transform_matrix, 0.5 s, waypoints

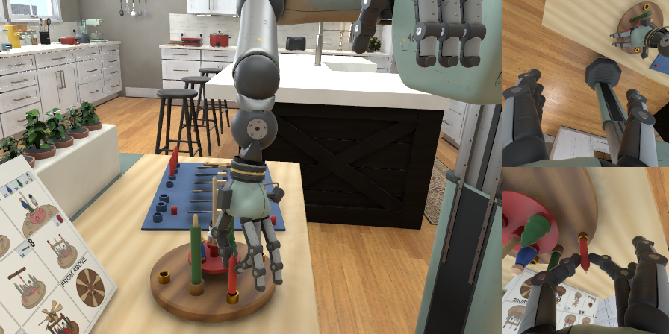R 536 100 105, 16 16 -97, -53 84 6, 8, tips 0 -15 144, 23 77 146, 0 11 146, -23 78 145. L 418 301 478, 0 0 -100, 0 -100 0, 126, tips 0 76 145, 23 -74 147, 0 -74 147, -23 -74 147. Base. Camera 683 680 493, -26 -90 -34, -96 27 3
right matrix: -0.830 -0.534 0.159 0.536 -0.511 0.843 0.165 0.100 -0.222 0.055 -0.973 0.105; gripper: 0.008; thumb: 0.000 -0.015 0.144; index: 0.023 0.077 0.146; middle: 0.000 0.011 0.146; ring: -0.023 0.078 0.145
left matrix: 1.000 0.001 -0.003 0.418 0.001 -1.000 -0.001 0.301 -0.003 0.001 -1.000 0.478; gripper: 0.126; thumb: 0.000 0.076 0.145; index: 0.023 -0.074 0.147; middle: 0.000 -0.074 0.147; ring: -0.023 -0.074 0.147
base: 0.000 0.000 0.000

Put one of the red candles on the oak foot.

right matrix: -0.831 -0.533 0.158 0.537 -0.511 0.844 0.162 0.101 -0.220 0.054 -0.974 0.095; gripper: 0.000; thumb: 0.000 -0.006 0.141; index: 0.023 0.077 0.145; middle: 0.000 -0.003 0.140; ring: -0.023 0.077 0.146
left matrix: 1.000 0.001 -0.003 0.418 0.001 -1.000 0.000 0.301 -0.003 0.000 -1.000 0.479
base: 0.000 0.000 0.001
